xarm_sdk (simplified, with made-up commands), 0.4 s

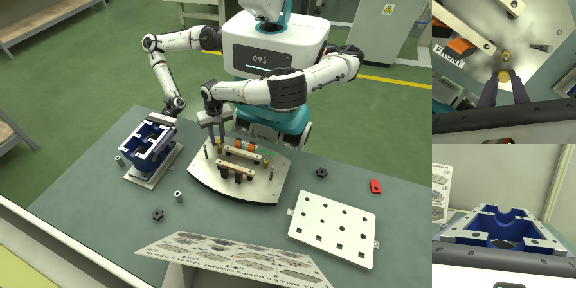R 486 -323 132, 100 9 0, 9 -100 0, 127. L 276 -115 58, 0 0 -100, 77 -64 0, 28. Base. Camera 818 276 796, -53 -39 -75, -51 85 -8
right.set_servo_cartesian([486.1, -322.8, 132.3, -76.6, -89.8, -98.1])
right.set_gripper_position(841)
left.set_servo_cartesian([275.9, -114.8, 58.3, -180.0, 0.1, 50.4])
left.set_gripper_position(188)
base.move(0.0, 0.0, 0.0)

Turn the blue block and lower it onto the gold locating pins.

right.set_servo_cartesian([486.5, -322.6, 132.4, -87.3, -89.8, -87.8])
right.set_gripper_position(657)
left.set_servo_cartesian([275.9, -114.7, 58.4, -179.9, 0.0, 50.5])
left.set_gripper_position(281)
